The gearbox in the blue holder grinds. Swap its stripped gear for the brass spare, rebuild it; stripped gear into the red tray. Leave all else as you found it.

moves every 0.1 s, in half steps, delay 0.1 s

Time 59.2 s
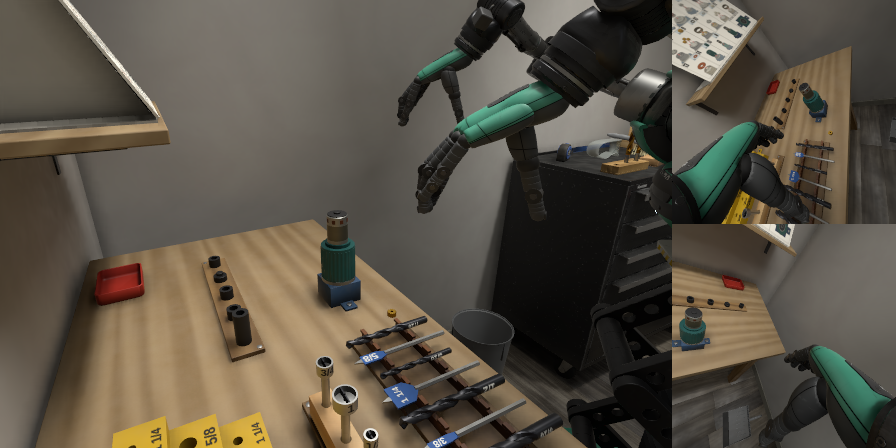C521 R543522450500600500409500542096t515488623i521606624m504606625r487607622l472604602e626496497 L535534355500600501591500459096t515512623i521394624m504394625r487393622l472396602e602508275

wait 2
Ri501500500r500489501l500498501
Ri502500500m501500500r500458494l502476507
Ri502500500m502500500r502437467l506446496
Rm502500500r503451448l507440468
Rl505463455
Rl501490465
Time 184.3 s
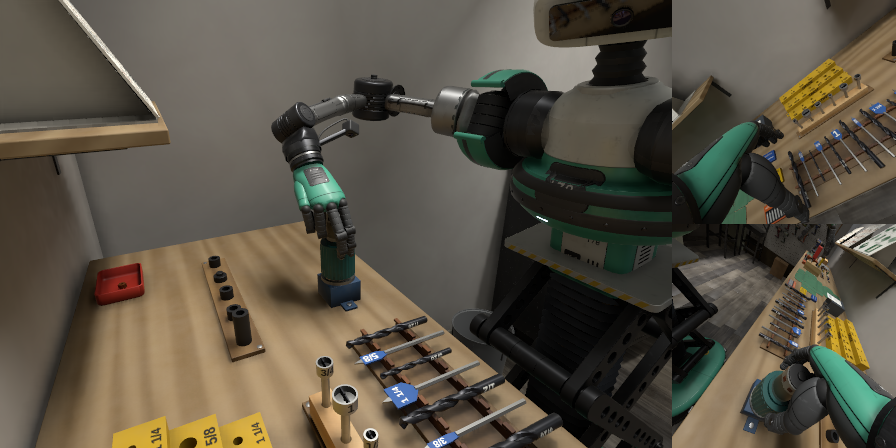C521 R493567405511599505543500410067t515506625i524588625m507588626r490540566l478539559e518514497 L561534295499600501590500544096t515512623i521394624m504394625r487393622l472396602e665508296

R502500498500380500500e452492391
R502500498500380500500
R502500500500380502500e472486398
R502502502502380502500e483484409
R500498502502380502500t500505500i500495500m500494500
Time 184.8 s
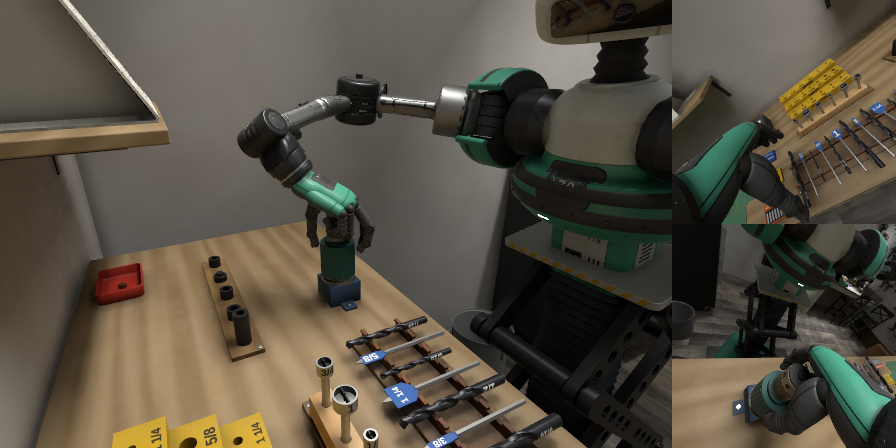C521 R494567405501599511600500491067t515506625i524588625m507588626r490540566l478539559e507513472 L561535295500600501590500544096t515512623i521394624m504394625r487393622l472396602e665507296

R502500500502382502500t500511500i500490500m500490500e499464430
R502502502502406502500t500507500i500497500m500497499r500500499e506450449
R498498502502450502500t500516498i499493499m500494498r500500497l501500498
Rt501525496i499488499m500489497
R498500504500498500500t501527495i499485498m499487497r500500497l501500497
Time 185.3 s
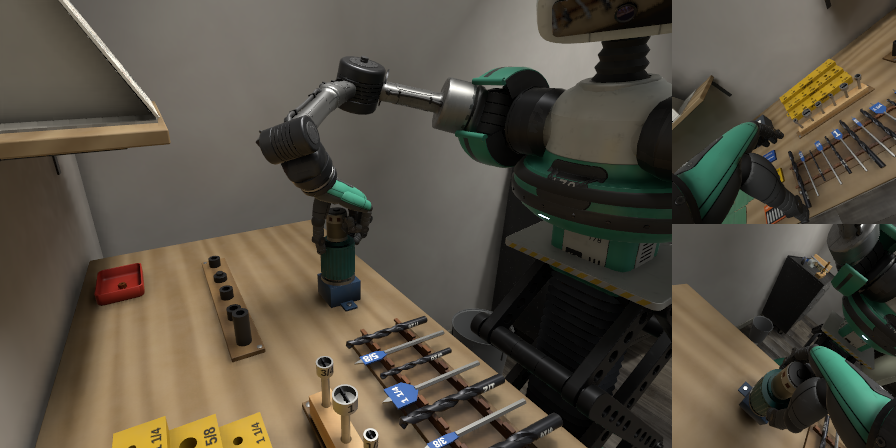C521 R494567404493599510580500561054t515513624i523583625m506582625r490540564l479539558e507505457 L561534295499600501590500544096t515512623i521394624m504394625r487393622l472396602e665507296

Rt502528494i499483498m499484497r500500497
Ri499483498r500500497l501500498
R500500500500508502500t503529494r500500497l500500498
R498500500500546502500r500500497l500500498e499504514
R496500500500590500500
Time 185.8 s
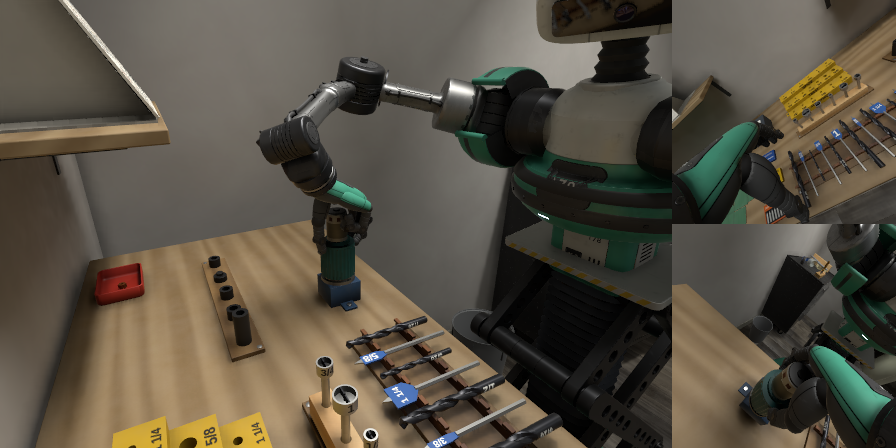C521 R494567405493599510582500558053t514513624i524582625m506580625r490540560l479540555e507505457 L561534295499600501590500544096t515512623i521394624m504394625r487393622l472396602e666507296

R496500500500614500500m500486497r500501498l500501498e502510556
R496500502500620500500
R498500502500620500500e517500589
R498500502498622500500t504529494r500501499l500501498
R500500502500622500500e536500608 Le500500500
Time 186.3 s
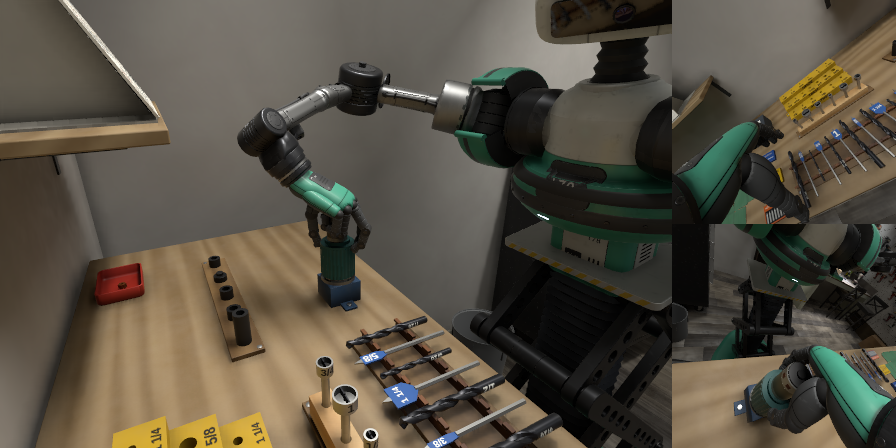C521 R493567405504599512594500465053t514513625i524581625m506580625r490541558l478541552e508507471 L561534295499600501590500544096t515512623i521394624m504394625r487393622l472396602e665507296

R500500504500622500500
R502500504500620500500r499501499
R504500502498618500500
R504500502498612500500
R504500502500606500500
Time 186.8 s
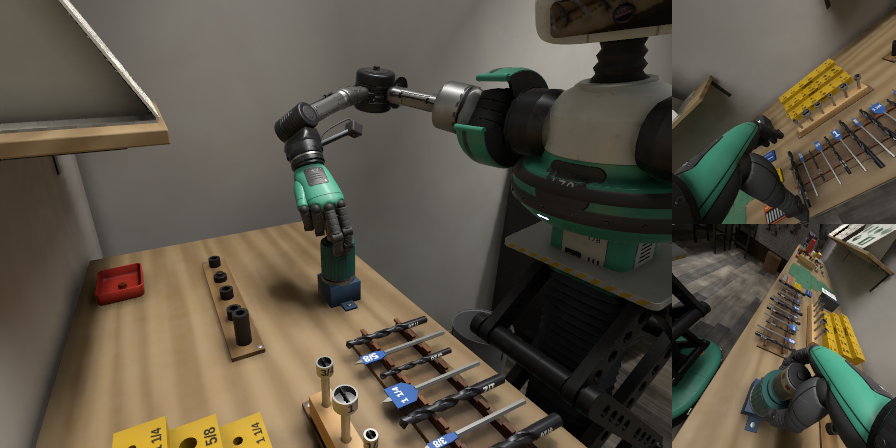C521 R493567405512599503517501402053t515513625i524581625m506580625r490542556l478541551e519509497 L561534295499600501590500544096t515512623i521394624m504394625r487393622l472396602e665507296

R504500502500600500500
R506500500500596500500
R506500498500592500500e516518521
R506502498500594500500
R504502498500596500500t506530493r500501499
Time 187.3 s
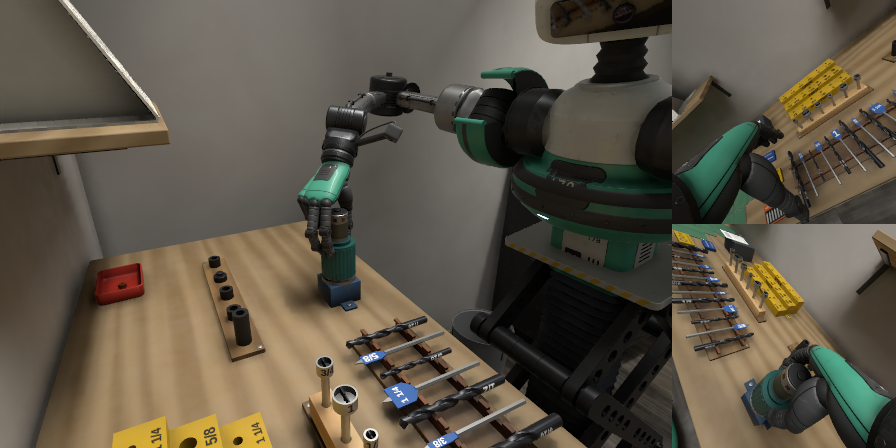C521 R493567406510599493438501422053t514513625i524581625m506580625r490542556l478541551e528513509 L561534295499600501590500544096t515512623i521394624m504394625r487393622l472396602e665507296

R506500498500600502500
R506500496500606502500e453454437
R504502496502612500500
R504502496502618500500e435438383
R502502496502620500500e442446368
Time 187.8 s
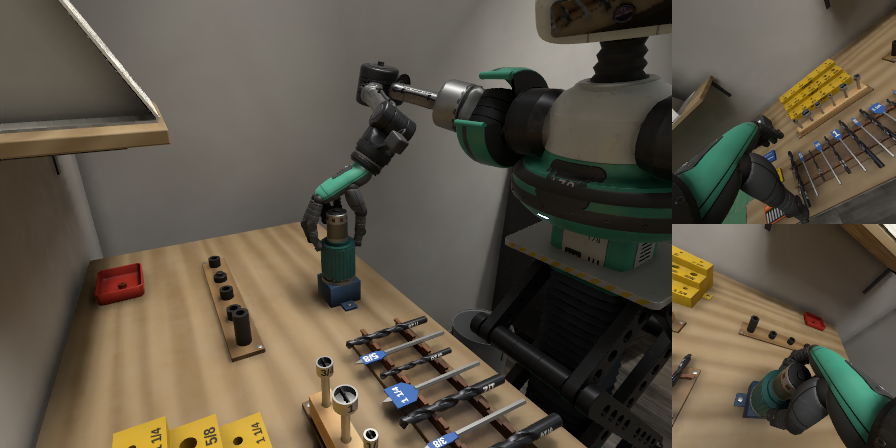C521 R493567406500599487400501501053t515512624i524581625m506580625r490543556l478541551e521506499 L561534295499600500590500544096t515512623i521394624m504394625r487393622l472396602e665507296

R502500494502620500500t505529495i498486498m500488498
R502500494502600500500t503516498i499492499m500493499
R500500496502558500500t500502500i500499500m500499500
R500500498500520500500t500499500i501501500m500501500
Rt501499500i501501500m500501500
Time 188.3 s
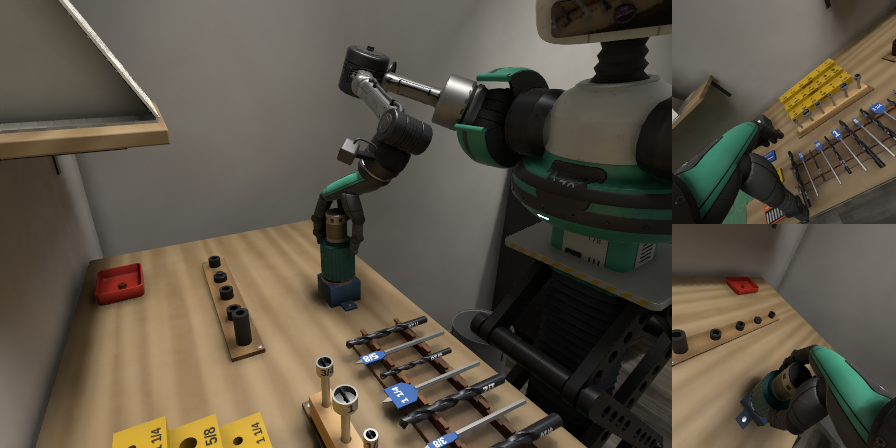C521 R494567405492599492429500570055t513511624i523582625m506581625r490543556l478541551e511499473 L561535295499600501590500544096t515512623i521394624m504394625r487393622l472396602e665507296

R500500498500478500500t502499500i500502500m500502500e507492514
R498502498500434500500t502498500i500503500m500502500
R498500500498398500500t501493500i500507500m500507500r500499502l500499501
R498498502498382500500t501495500i500505500m501507500r500498506l501498505e548534627
R500498502498380500500t500498500i500501500m501503500r500499504l500499504
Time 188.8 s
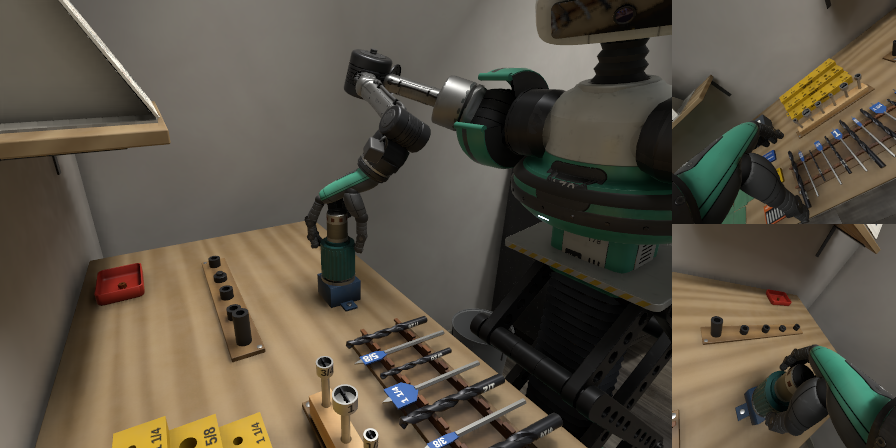C521 R493567405497599488404500529066t515506624i524588625m506587625r490542557l478541551e514500483 L561535295499600501590500544096t515512623i521394624m504394625r487393622l472396602e665507296

R500498500498382500500t500501500r500498504l501498504
R500500500498388500500m500498500r500499505l501499504
R498498498498396500500l501500504
R498498498498402500500
R498498500498404500500r500500502e515508513
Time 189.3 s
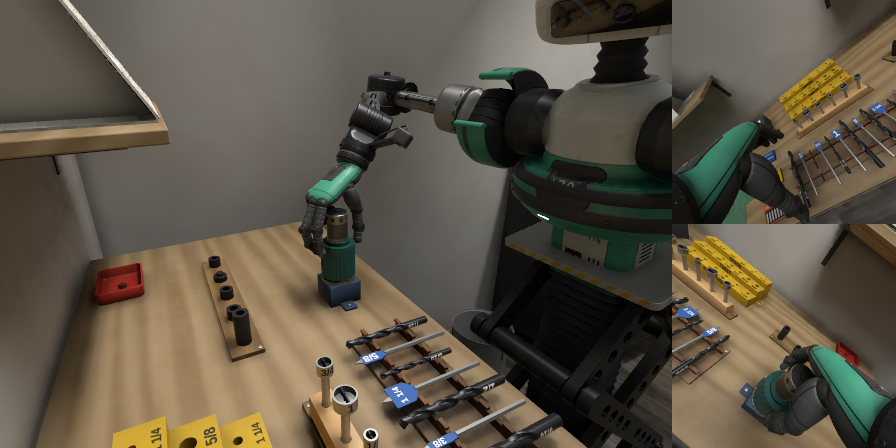C521 R494567405508599491422501438067t515506624i524587625m506587625r490540565l479539558e527512507 L561534295499600501590500544096t515512623i521394624m504394625r487393622l472396602e665507296

R498498500496406500500l500500501
R496496498496406500500e481506483
R498500496498402500500
R500500496500394500500
R500498496498388500500
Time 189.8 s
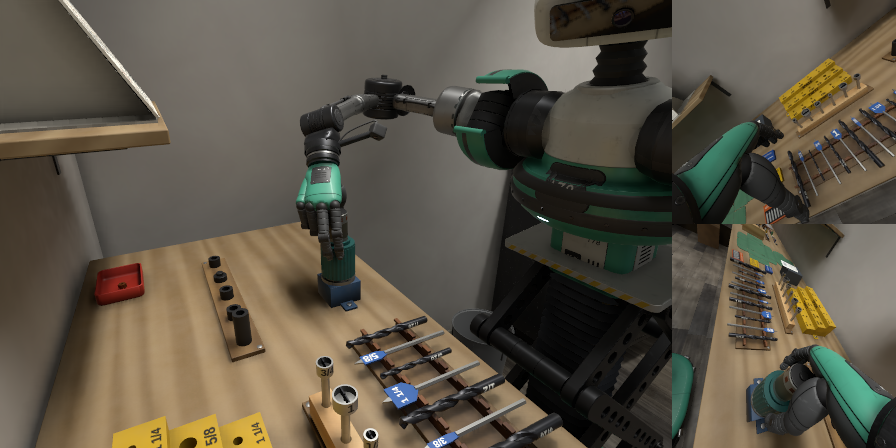C521 R494567405512599500494500400067t515506624i524587625m506587625r490540566l479539560e525514505 L561535295499600501590500544096t515512623i521394624m504394625r487393622l472396602e665508296

R502498498498382498500
R502500498498380500500
R502500498500380500500
R502500498500380500500e458496395
R502500498500380500500e468484394
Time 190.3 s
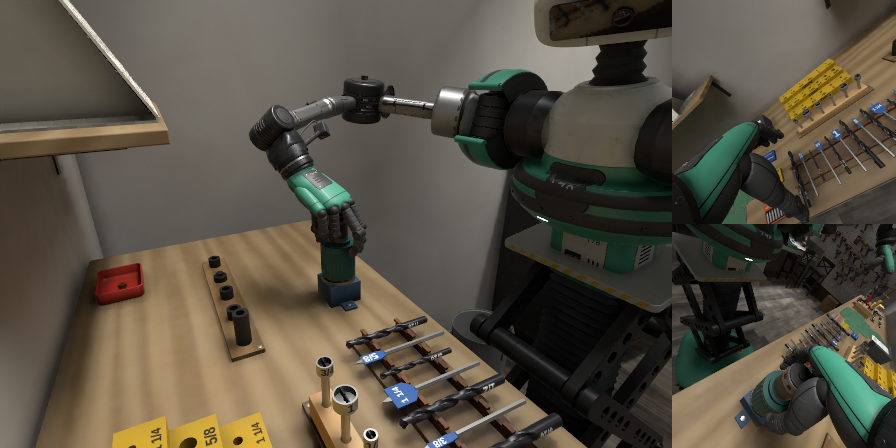C521 R494567405507599509582500442067t515506624i524587625m506587625r490540566l479539560e511514485 L561534295499600501590500544096t515512623i521394624m504394625r487393622l472396602e665508296

R502500500500380502500
R502502502502380502500t500503500i500497500m500497500e485488413
R502500500502380502500t500506500i500492500m500492500e494476424
R500498502502388504500i500495500m500495500e505446439
R500500504502426504500t500505500i500495500m500495500
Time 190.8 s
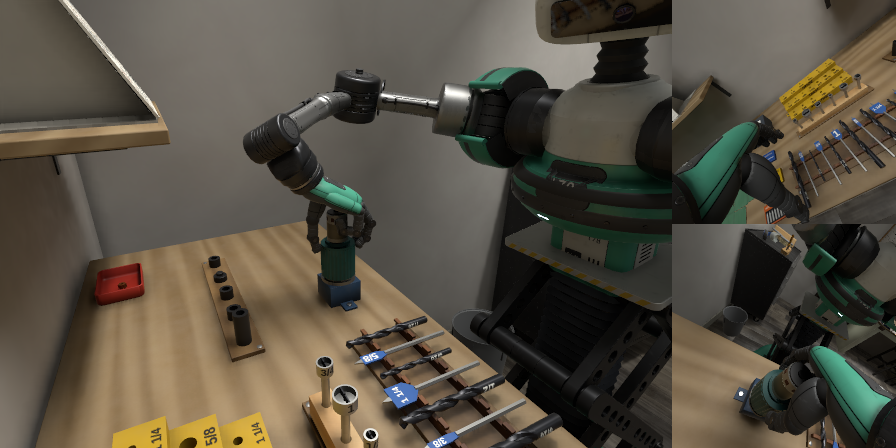C521 R494567404496599510591499541058t515510624i524583625m506582625r490540566l479539560e506510462 L561534295500600501590500544096t515512623i521394624m504394625r487393622l472396602e665507296

R498498504t500504500i500501500m500501500
Rt500504500i500498500m500498500
R496500502500500500500t501516499i500493500m500493499r500501498l500500498
Rt502526496i499486499m500487497r500500497l501500497
Rt503528494i499485498m500485496r500500497
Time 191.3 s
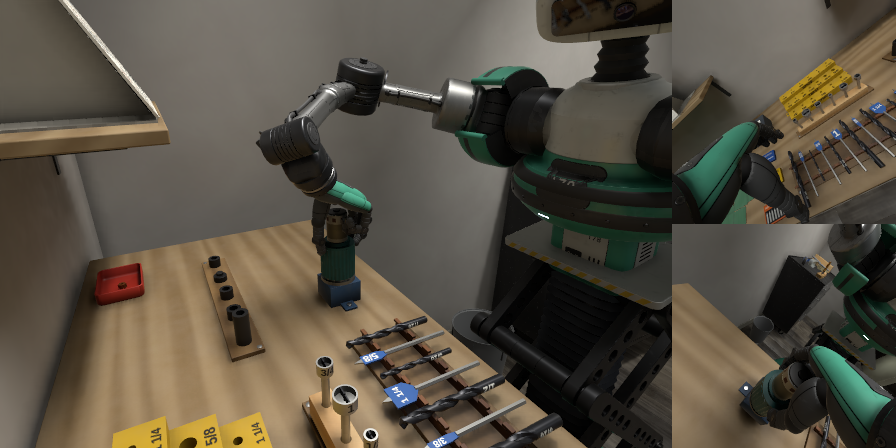C521 R494567405493599509580500561054t514513624i524583626m506581625r490540565l478539559e507505457 L561535295500600501590500544096t515512623i521394624m504394625r487393622l472396602e666507296

R498500500500524502500t503529494i499483498m500484496r500500497l501501497e500498506
R498500500500568500500r500500497e502500526
R496500500500604500500r500500497l500500498
R496500502500618500500r500500497l500500498e505506566
R498500502500620500500
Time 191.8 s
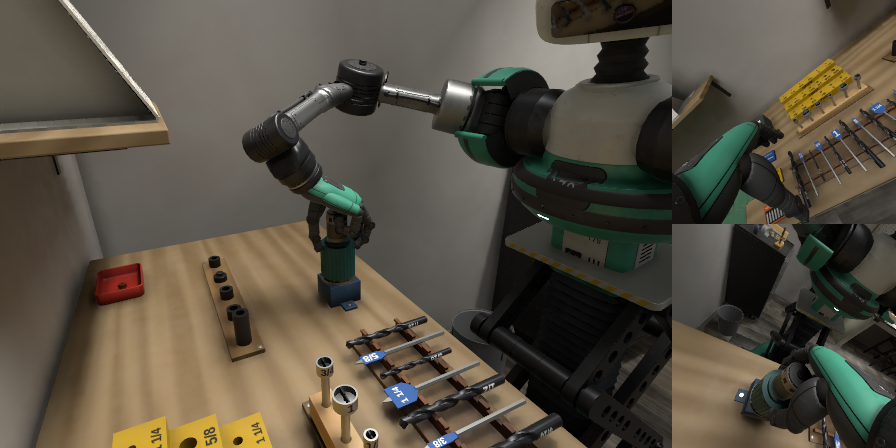C521 R494567405498599512599500515053t514513624i524581626m506581625r490540561l479540555e507506462 L561534295499600501590500544096t515512623i521394624m504394625r487393622l472396602e665507296

R498500502500622500500t504529494r500501497l500501498e519504597
R498500502500622500500
R500500504498620500500e542502609
R500500504498620500500t504530494i498485498r500501499l500501499
R502500504498620500500e556520606
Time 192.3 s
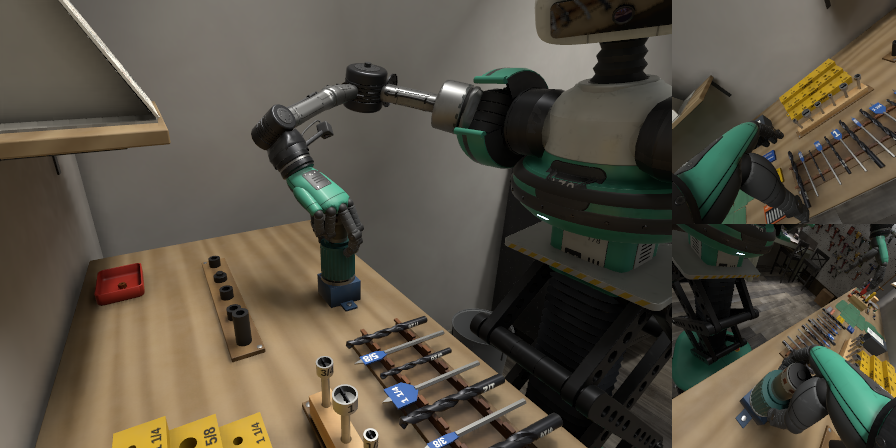C521 R493567405509599508563501423053t514513624i524581626m506580625r490541557l478541552e512507484 L561535295499600501590500544096t515512623i521394624m504394625r487393622l472396602e665507296

R502500502500616500500
R504500502500610500500t505530494r499501499l500500499
R504500502498602500500
R506500500498596500500
R506500500500594500500
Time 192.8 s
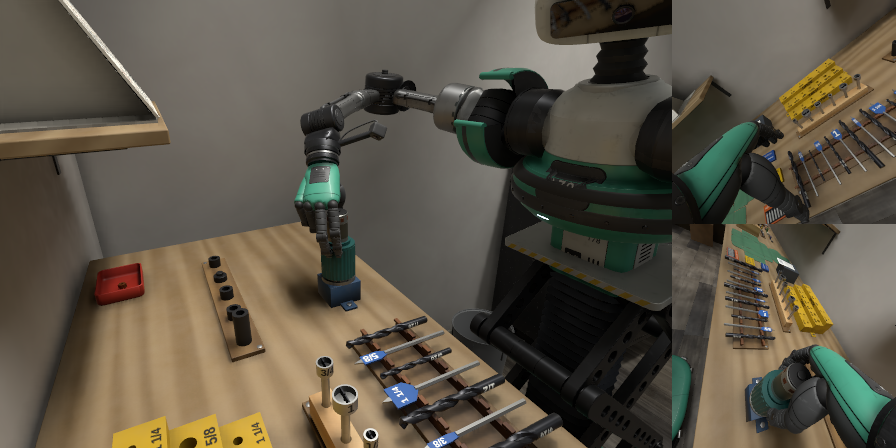C521 R493567406512599497473500404053t515513625i524581626m506580625r490542556l478542551e525511505 L561534295499600501590500544096t515512623i521394624m504394625r487393622l472396602e665507296

R506500498500594500500
R506502498500594500500
R506500498500596502500
R504500498500602502500
R504502496502610502500
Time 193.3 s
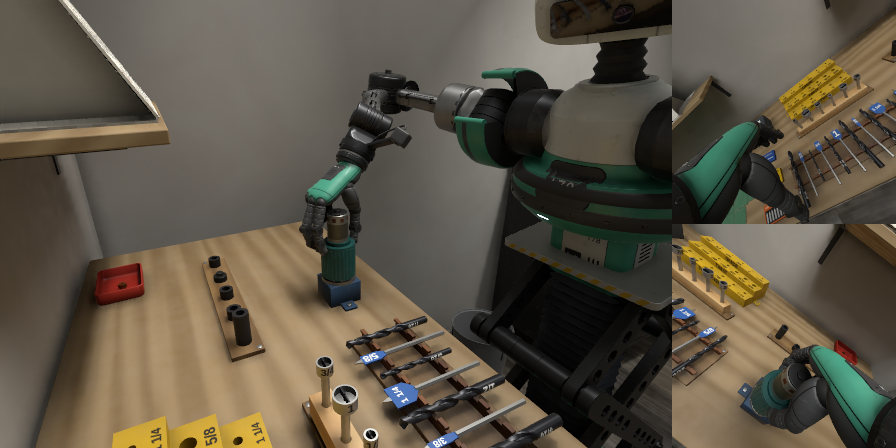C521 R493567406506599489411500454053t514513624i524581626m506580625r490542556l478542551e527511508 L561534295499600501590500544096t515512623i521394624m504394625r487393622l472396602e665507296

R504502496502616500500
R502500496502620500500
R502500494500620502500e446458372
R502500494502614502500t504525496i499488499m500489498r500501500
R502500494502580502500t502510499i499495499m500496499
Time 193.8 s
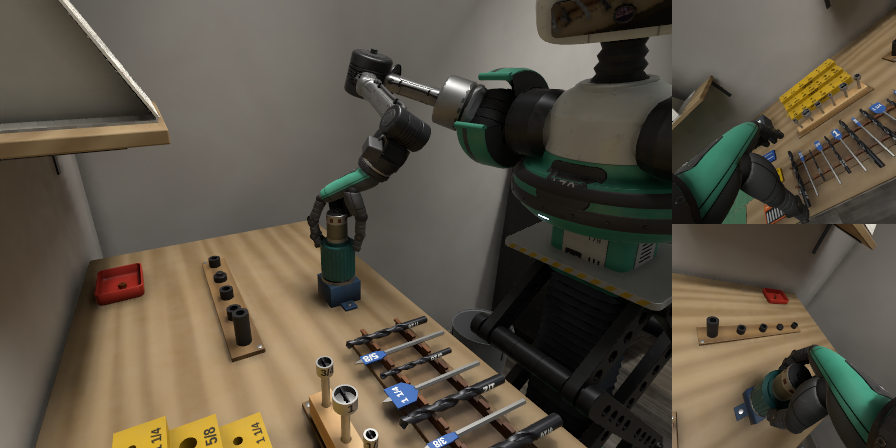C521 R494567405494599489414500551053t514513624i524581626m506580625r490542556l478542551e514500483 L561534295499600501590500544096t515512623i521394624m504394625r487393622l472396602e665507296

R500502496502538500500t500499500i500501500m500501500r500499500
R498500498500508500500i500501500r500499500
R498500500500494500500t501498500i500501500m500501500
R498500498500456500500t502498500i500502500m500502500e511498541
R498502500500414500500t502495500i500505500m500505500r500500501l500500501
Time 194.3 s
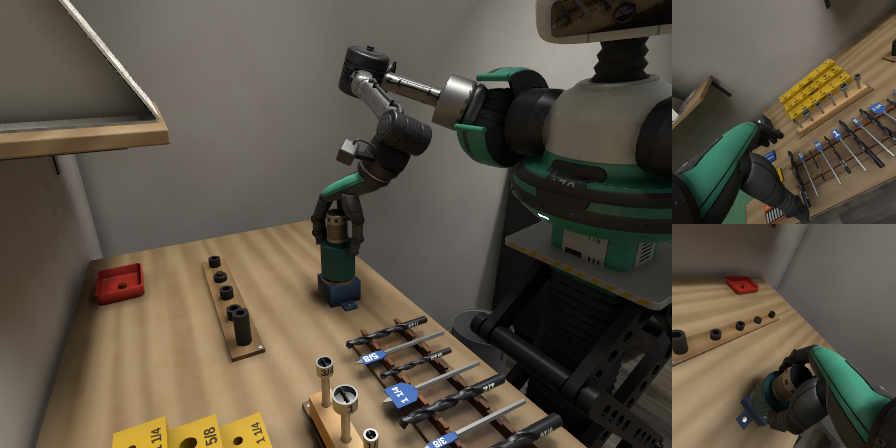C521 R494567405492599491427500568058t513510624i524583625m506582625r490542556l478541551e511499473 L561534295499600501590500544096t515512623i521394624m504394625r487393622l472396602e665507296

R500500502498386500500t501495500i500505500m500506500r500500503l500499503e543522617
R500498504498380500500t501497500i500502500m500504500r500499503l501497504
R500496500498382500500m500501500r500499507l501498505
R500498500498384500500t500501500l501500503
R498498498498390500500l501500502
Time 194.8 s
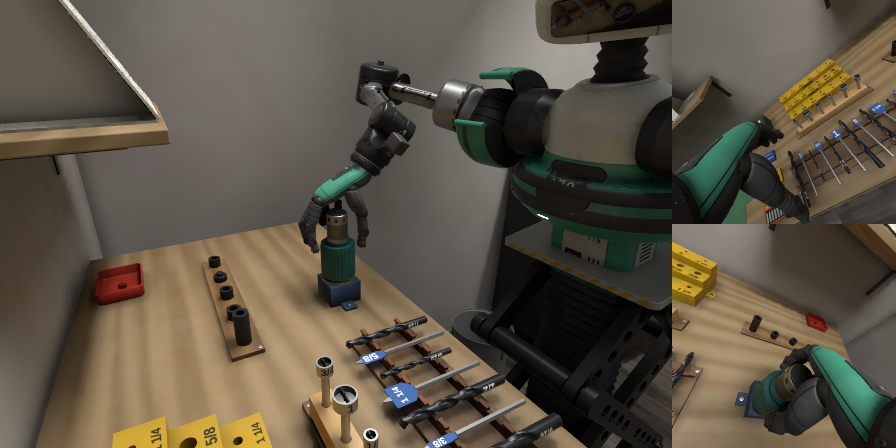C521 R494568405503599489402501479067t515505624i524587626m506588625r490541562l478539556e521506498 L561534295499600501590500544096t515512623i521394624m504394625r487393622l472396602e665507296

R498500498498398500500r500500502l500500502
R498500498498404500500r500500502e522514522
R498498498498406500500l500500502
R496496498496408500500
R498498498496406500500e474512476 Le500500500
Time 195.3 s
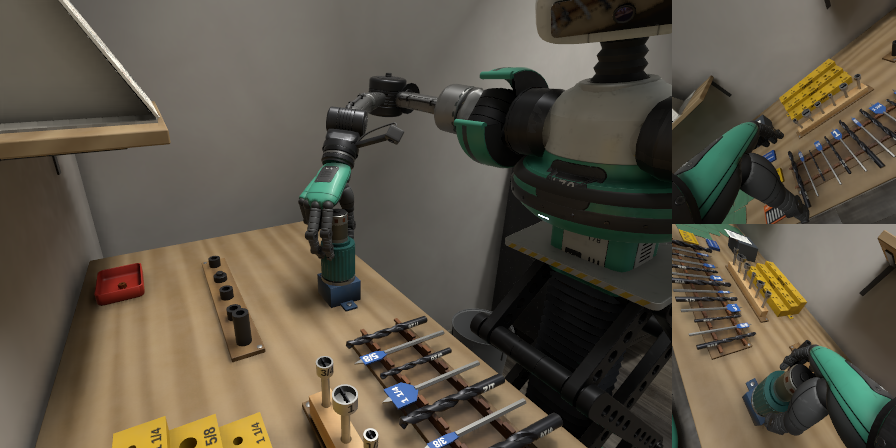C521 R494568405511599496453501412066t515506624i524587626m506588625r490541566l478539559e528513508 L561534295499600501590500544096t515512623i521394624m504394625r487393622l472396602e665507296

R498498498498400500500
R500500498500394500500
R500498496498388500500
R502500496498382498500
R502500496500380500500e444496400
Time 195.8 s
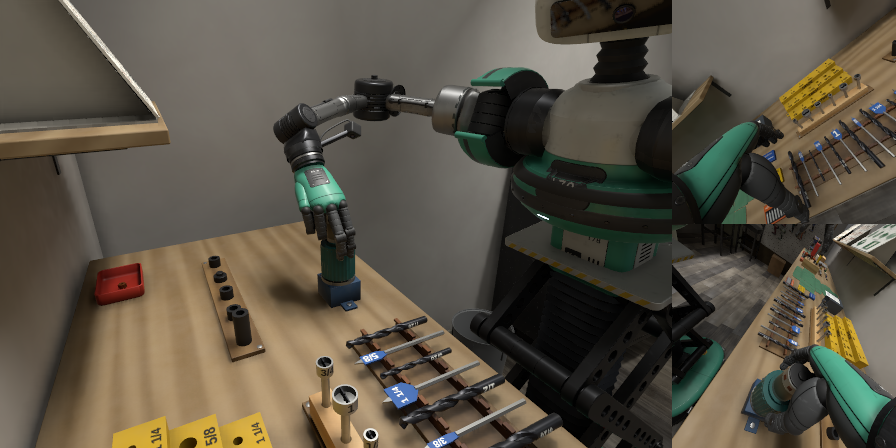C521 R493567405511599505540500408066t515506624i524587626m506588625r490541566l478539559e518514497 L561534295499600501590500544096t515512623i521394624m504394625r487393622l472396602e665507296

R502500498500380500500
R502498500500380500500e462490395
R504500500500380500500e472486400
R502500500500380502500e481482405
R502502502502380504500t500505500i500495500m500495500e490480421
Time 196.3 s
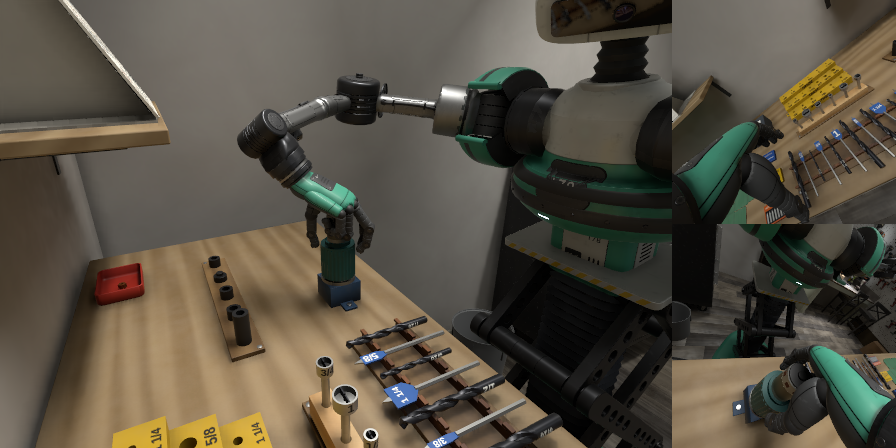C521 R494567405502599511599499489066t515506624i524587626m506588625r490541566l478539559e507513472 L561534295500600501590500544096t515512623i521394624m504394625r487393622l472396602e665507296

R500498502502380504500t500510500i500490500m500490500e499462430
R500498502502402502500t500506500i500498500m500497500e506450447
R500498502502444502500t501516499i499494500m500494499r500500497l501500498
Rt501525496i499487499m500489498
Rt501528494i499485498m500488497r500500497l501501497
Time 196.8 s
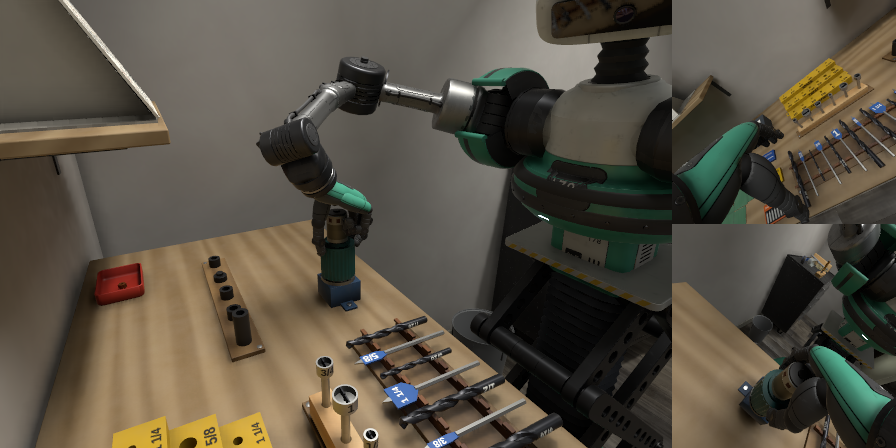C521 R494568405493599509579500561055t515513625i523583626m506581625r490541564l479539558e507505457 L561535295499600501590500544096t515512623i521394624m504394625r487393622l472396602e665507296

Rt501529494i499483498m500486497r500500497
R500498502500506500500t502529494l501500498
R498498502500542500500r500500497l500500498e501498514
R498498500500586500500l500500498
R498498500500612500500
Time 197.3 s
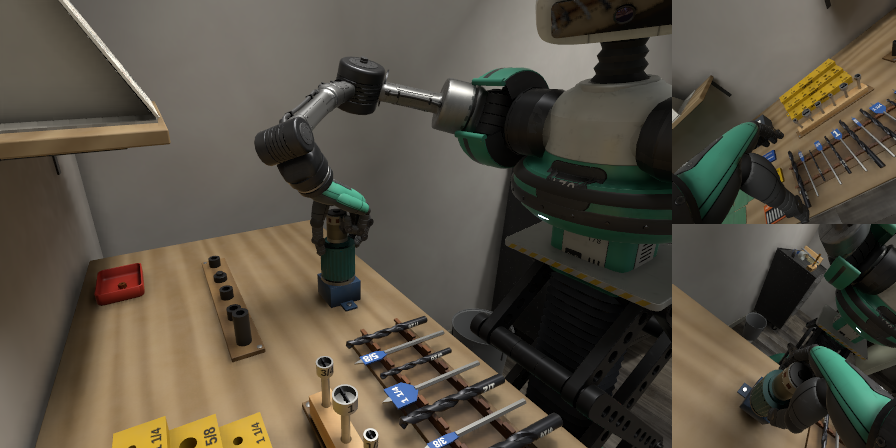C521 R494568405494599511589500546053t513513624i524582626m506581625r490541560l479540554e507505458 L561534295499600501590500544096t515512623i521394624m504394625r487393622l472396602e665507296

R498500502500620500500t504529494r500501497l500501498e505510572
R498498502500620500500
R498498502500620500500e524502599
R500498502498620500500t505530494r500501498l500501499
R500498502498620500500
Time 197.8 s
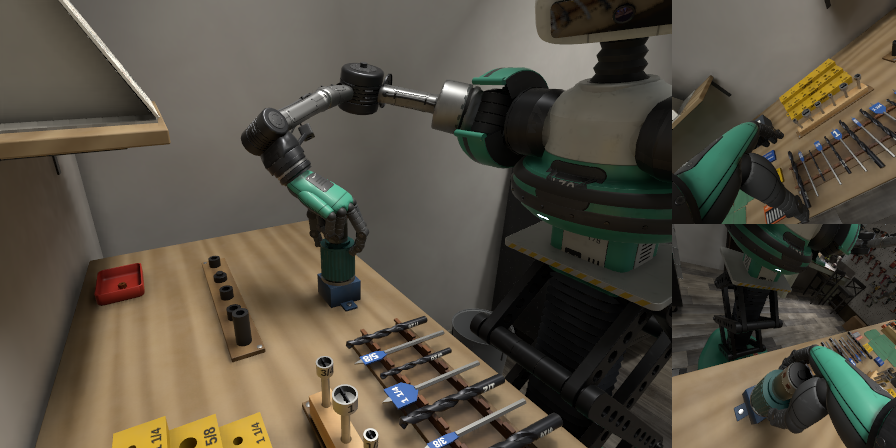C521 R493568405506599511585501447053t514513625i524581626m506581625r490542557l478541552e509507476 L561534295499600501590500544096t515512623i521394624m504394625r487393622l472396602e665507296

R502500502498620500500
R502500502500620500500
R502498502500614500500
R502500502500606500500
R504500502498598500500
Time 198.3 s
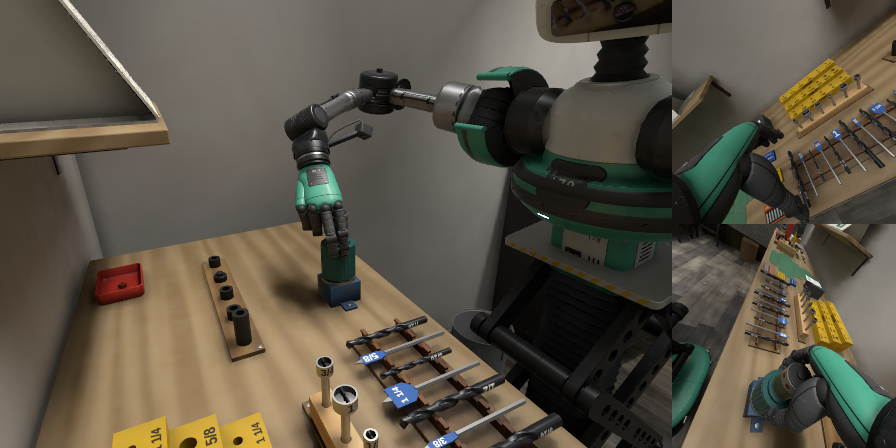C521 R493568405512599501500501400053t514513625i524581626m506580625r490542556l478542551e521510501 L561534295500600501590500544096t515512623i521394624m504394625r487393622l472396602e666507296

R506500500500594502500
R506500498500592502500
R506500498500594500500
R504500498500594500500
R504500498500598502500
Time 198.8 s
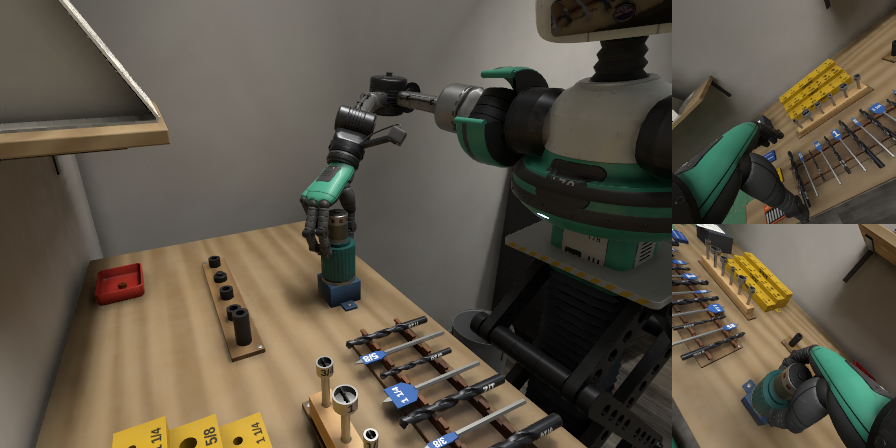C521 R493568406509599491426501432053t513513625i524581626m506580625r490542556l478542551e529513509 L561534295499600501590500544096t515512623i521394624m504394625r487393622l472396602e666507296

R504500498502606502500t506530493r499501500
R504500496502612502500
R504500496502616502500e437438382
R502500496502618502500
R502500496502620500500
